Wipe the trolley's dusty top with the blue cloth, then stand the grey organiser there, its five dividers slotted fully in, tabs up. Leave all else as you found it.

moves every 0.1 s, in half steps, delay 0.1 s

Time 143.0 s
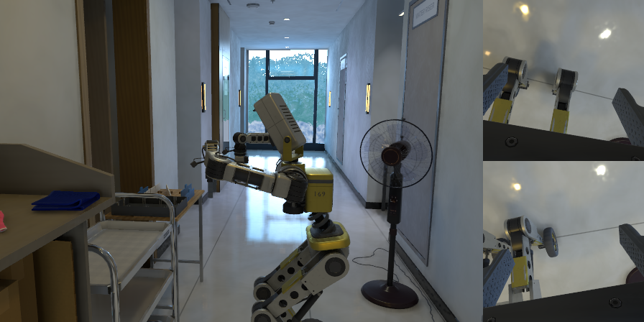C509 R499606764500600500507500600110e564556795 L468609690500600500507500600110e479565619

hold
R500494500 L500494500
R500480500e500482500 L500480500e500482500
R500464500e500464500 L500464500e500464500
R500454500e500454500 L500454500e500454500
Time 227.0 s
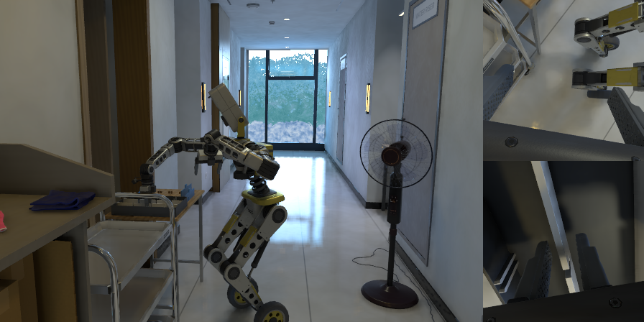C509 R369652791500600500511500599027e400569850 L459589716483584552595501531099e529573661

R516410525500514500500
R532426550500530500500e522460563
R547460579500546500500e534474586
R562488599501556498500
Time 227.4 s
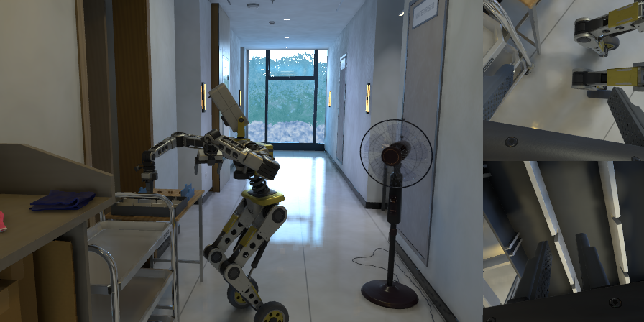C509 R371635794500600500518500598027e403561859 L459589715483584552595500531099e529573661

R568504607501562498500
R567504609500564500500
R567506609500564500500
R569506610501562498500
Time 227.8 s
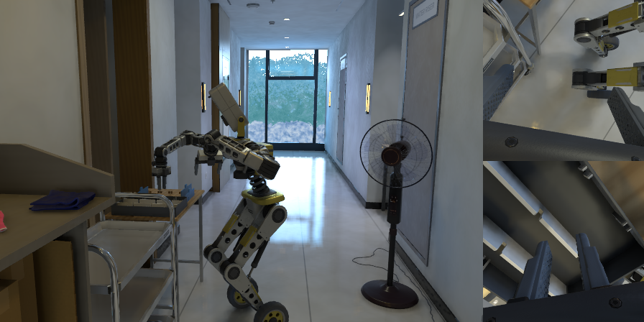C509 R384632815500600500557500582027e416562882 L459589716483584552595500531099e529573661

R569506610499562497500
R567504609501564498500
R567504609501564498500
R567506609501562498500e646552547
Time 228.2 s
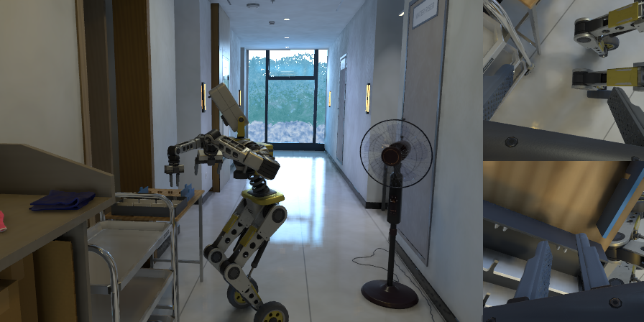C509 R400632841500600499590501543027e440571902 L459589716483584552595501531099e529573661

R564506602501558498500e644550530
R558504590501552498500e627542511
R543502570503540499500
R528502548503528499500
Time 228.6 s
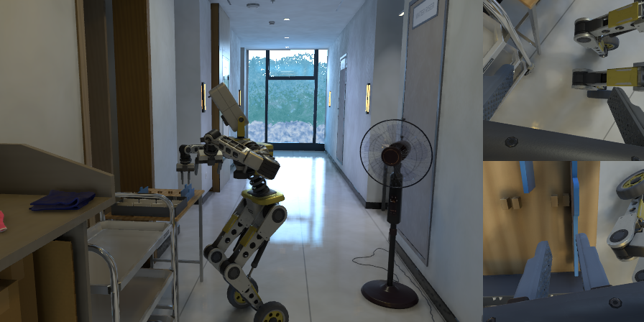C509 R414633862500600499600500501027e470581908 L459589716483584552595501531099e529573661

R515502527501514498500
hold
hold
hold
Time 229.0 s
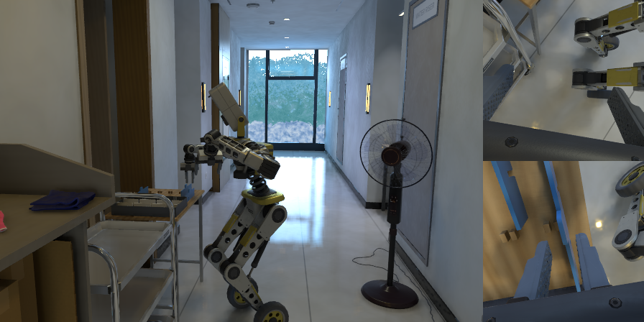C509 R418633869500600500599500488027e478583908 L459589716483584552595501531099e529572661

R499518502
R500536500
R500548500
R500550500e498504499
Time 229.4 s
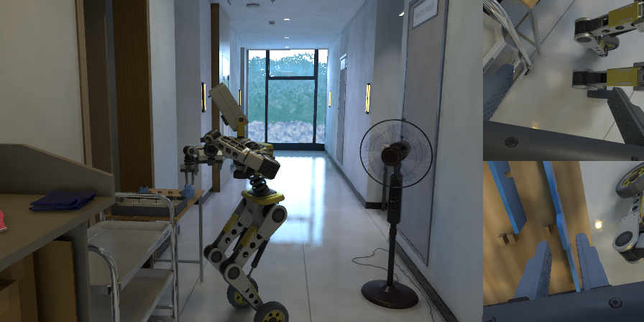C509 R418637869500600500599500489027e478582908 L459589716483584552595501531099e529572661

R500548500e498508499
R500540500
R500524500
hold
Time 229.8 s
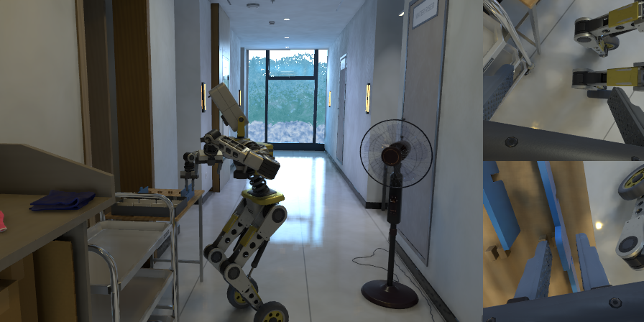C509 R418646869501600500599499489027e477583908 L459589716483584552595501531099e529573661

hold
R500498500500500500473
hold
R500500500
